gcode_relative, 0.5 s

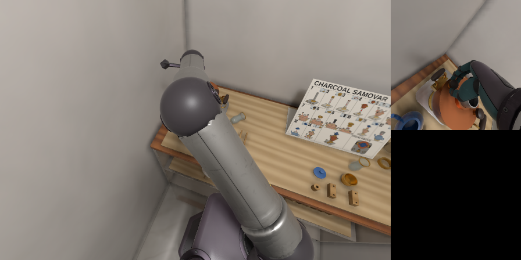R 568 409 254, -1 0 -100, 96 27 -1, 19, tips 14 29 124, 24 63 125, 6 63 125, -10 40 61, -21 39 55. Base. Camera 4 180 857, 48 18 -86, 35 -94 0

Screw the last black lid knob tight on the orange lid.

G91 G1 X-0.3 Y0.5 Z1.0 A0.4 B-0.5 C-31.6 S3.6
M100 (thumb) 0.0 1.3 -1.1
M100 (index) 0.1 -0.8 -1.0
M100 (ring) 0.3 0.9 -2.5
M100 (little) -0.7 -0.4 -2.1
